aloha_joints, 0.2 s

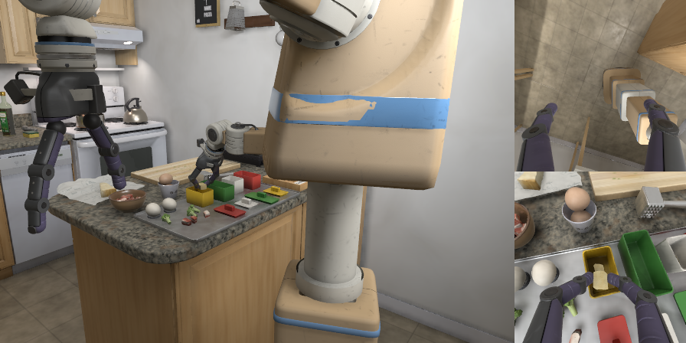R joints 10 12 8 85 17 -67 104, 457 -495 989, 42 -35 -84, -64 -77 0, 17, tips 0 -17 146, 0 17 146. L joints 114 48 -102 133 -84 16 -95, 295 285 1221, 0 0 -100, 0 -100 0, 126, tips 0 75 146, 0 -74 147. Torso joints 743. Base. Camera -10 661 1376, 22 -94 -27, -97 -23 1
[1.988, 0.832, -1.773, 2.324, -1.459, 0.278, -1.661, 1.00, 0.000, 0.075, 0.146, 0.000, -0.074, 0.147, 0.169, 0.210, 0.141, 1.483, 0.304, -1.163, 1.823, 0.13, 0.000, -0.017, 0.146, 0.000, 0.017, 0.146, 0.743, 0.000, 0.000, 0.000]

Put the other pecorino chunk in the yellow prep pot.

[1.988, 0.832, -1.773, 2.325, -1.459, 0.278, -1.661, 1.00, 0.000, 0.075, 0.146, 0.000, -0.074, 0.147, 0.169, 0.211, 0.141, 1.489, 0.305, -1.168, 1.821, 0.11, 0.000, -0.017, 0.146, 0.000, 0.017, 0.146, 0.743, 0.000, 0.000, 0.000]
